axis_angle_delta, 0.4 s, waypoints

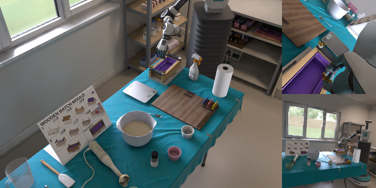R 447 -476 155, -3 1 -100, 88 -47 -3, 8, tips 15 34 124, 24 57 125, 6 56 125, -10 43 56, -22 42 51. Base. Camera 2297 -713 1434, -74 2 -67, 3 100 0

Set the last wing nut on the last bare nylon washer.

position: -3.1 8.1 -0.8; rotation: -0.02 -0.65 0.76 1.7; gripper: 0.0; thumb: 0.1 0.9 -0.3; index: 0.0 -0.5 -0.2; middle: 0.0 -0.3 -0.2; ring: 0.0 0.0 0.0; little: 0.0 0.0 0.0
base: 0.0 0.0 0.0
